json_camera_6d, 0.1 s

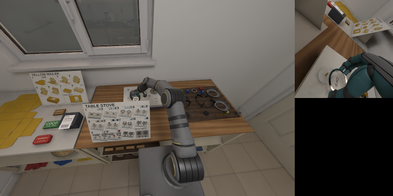R -105 8 854, -1 66 75, -99 -11 8, 45, tips 13 6 104, 20 64 105, 6 63 106. Base. Head -6 49. Camera 753, 0 -66 -75
{"arm": {"position": [-0.105, 0.008, 0.854], "rotation": [-0.141, 0.741, -0.656, -0.990, -0.115, 0.083], "gripper": 0.045, "thumb": [0.013, 0.006, 0.104], "index": [0.020, 0.064, 0.105], "middle": [0.006, 0.063, 0.106]}, "base": [0.000, 0.000, 0.000], "head": [-0.099, 0.851]}

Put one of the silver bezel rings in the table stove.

{"arm": {"position": [-0.112, 0.007, 0.855], "rotation": [-0.124, 0.748, -0.652, -0.992, -0.108, 0.065], "gripper": 0.030, "thumb": [0.014, 0.018, 0.104], "index": [0.020, 0.058, 0.105], "middle": [0.006, 0.057, 0.104]}, "base": [0.000, 0.000, 0.000], "head": [-0.100, 0.850]}
